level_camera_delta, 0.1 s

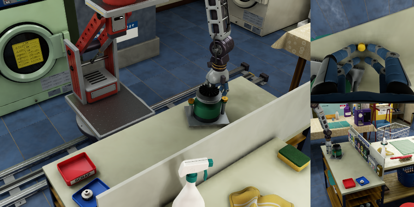R 267 897 1206, 0 100 0, 94 0 35, 26, tips 18 -22 146, 18 20 146, -18 13 146, -18 -14 146. Base. Camera 911, 0 61 79, 100 0 0

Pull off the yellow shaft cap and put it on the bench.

R500499500500500500509t500497500i500507500m500507501r500494501
